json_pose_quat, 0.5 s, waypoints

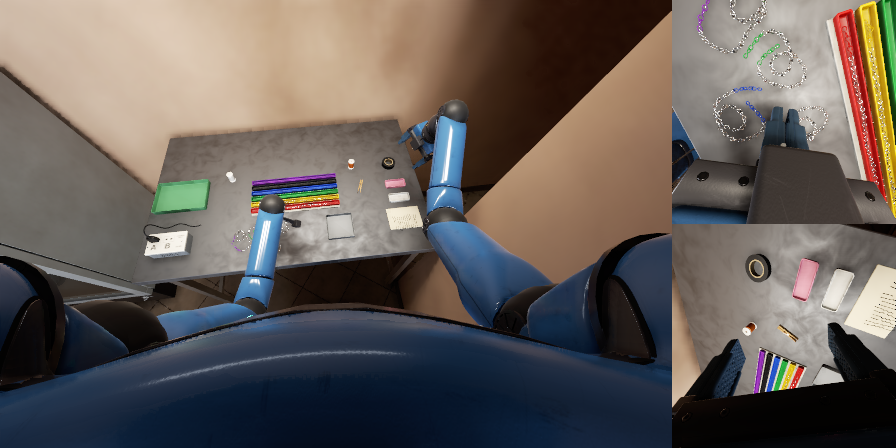R 696 -292 240, 29 21 -94, -82 -45 -35, 94. L 501 237 62, 16 27 -95, 91 -40 4, 5. Camera 93 -2 887, 45 -2 -89, -4 -100 0
{"right": {"position": [0.696, -0.292, 0.240], "rotation": [0.165, -0.848, 0.499, -0.072], "gripper": 0.094}, "left": {"position": [0.501, 0.237, 0.062], "rotation": [0.070, -0.825, -0.542, -0.142], "gripper": 0.005}}

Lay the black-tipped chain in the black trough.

{"left": {"position": [0.547, 0.213, 0.256], "rotation": [-0.082, -0.741, -0.653, -0.134], "gripper": 0.006}}
